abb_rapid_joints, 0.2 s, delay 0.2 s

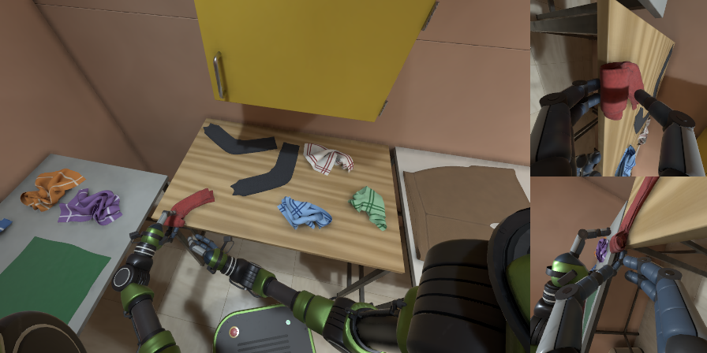R joints -49 -3 66 163 -56 -15, 423 194 806, 71 69 -14, 24 -43 -87, 14, tips 0 -16 146, 12 15 147, -12 16 146. L joints 31 -17 98 102 -53 75, 509 275 805, 76 -28 -59, 55 -21 81, 45, tips 0 31 145, 12 -31 147, -12 -32 147. Torso joints 600. Base. Head -9 54. Camera 103 -10 1595, 57 -9 -81, -15 -99 0
T_ROB_R: MoveAbsJ [-48.8,-3.0,65.9,163.3,-56.0,-15.1], vmax, fine, tool0;
T_ROB_R: g_MoveTo 14.2;
T_ROB_R: Set_thumb [0.0,-16.1,145.5];
T_ROB_R: Set_index [11.5,15.0,146.6];
T_ROB_R: Set_middle [-11.5,15.5,146.5];
T_ROB_L: MoveAbsJ [30.9,-17.3,98.0,102.1,-52.9,75.2], vmax, fine, tool0;
T_ROB_L: g_MoveTo 45.2;
T_ROB_L: Set_thumb [0.0,30.9,145.3];
T_ROB_L: Set_index [11.5,-31.1,146.6];
T_ROB_L: Set_middle [-11.5,-31.6,146.6];
Set_torso [599.7];
Set_base [0.0,0.0,0.0];
Set_head [-8.7,54.5];

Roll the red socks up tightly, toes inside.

T_ROB_R: g_MoveTo 14.4;
T_ROB_R: Set_thumb [0.0,-16.0,146.0];
T_ROB_R: Set_index [11.5,15.0,146.8];
T_ROB_R: Set_middle [-11.5,15.2,146.4];
T_ROB_L: MoveAbsJ [32.1,-17.4,96.1,105.7,-55.0,71.9], vmax, fine, tool0;
T_ROB_L: g_MoveTo 30.7;
T_ROB_L: Set_thumb [0.0,23.1,145.3];
T_ROB_L: Set_index [11.5,-23.2,146.6];
T_ROB_L: Set_middle [-11.5,-23.7,146.6];
Set_base [0.0,0.1,0.0];
Set_head [-8.7,54.4];
